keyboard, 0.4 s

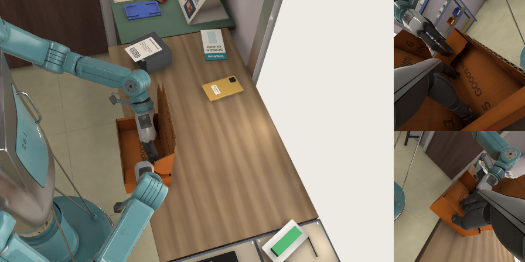R -80 1026 453, 8 100 3, -22 -1 97, 39, tips 23 50 120, 22 107 124, 4 100 126. L -82 1069 613, 15 99 1, -25 3 97, 96, tips 12 11 123, 20 -100 126, 4 -101 125. Base. Camera 1883, 5 84 53, 100 -6 0

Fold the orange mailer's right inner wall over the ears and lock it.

R> x17 thumb -6 1 -1 L> x15
